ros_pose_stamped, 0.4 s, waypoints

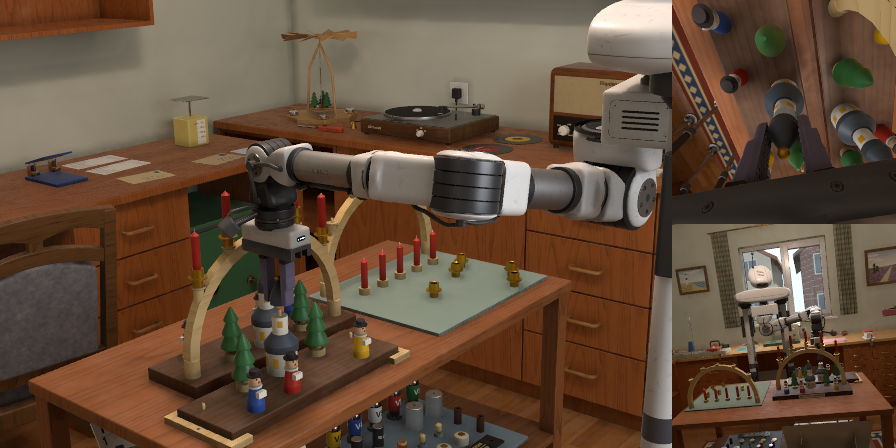R 703 270 157, -1 0 -100, 98 -18 -1, 28. Base. Camera -143 1484 706, 50 -82 -28, -86 -51 -3
pose: {position: {x: 0.7030, y: 0.2699, z: 0.1568}, orientation: {x: -0.769, y: -0.640, z: 0.003, w: 0.002}}
gripper: {position: 0.0285}
base: {forward: 0.0000, left: 0.0000, turn_left: 0.000}

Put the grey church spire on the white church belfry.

pose: {position: {x: 0.7039, y: 0.2701, z: 0.1360}, orientation: {x: -0.769, y: -0.640, z: 0.003, w: 0.002}}
gripper: {position: 0.0000}
base: {forward: 0.0001, left: 0.0000, turn_left: 0.000}
